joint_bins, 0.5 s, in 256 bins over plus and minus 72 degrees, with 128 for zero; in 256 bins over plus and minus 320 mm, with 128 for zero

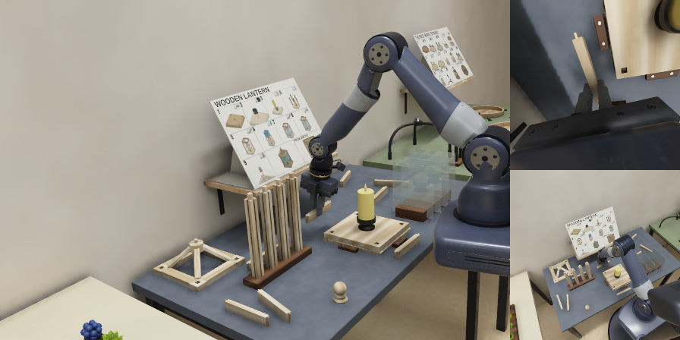R joints 5 51 87 -2 32 -83, 562 -47 809, 17 -3 -98, -97 18 -17, 13. Torso joints 494. Base. Camera -58 1351 1462, 49 -82 -31, -87 -48 -9

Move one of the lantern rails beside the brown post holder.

101 118 149 119 121 162 0 128 128 128 128
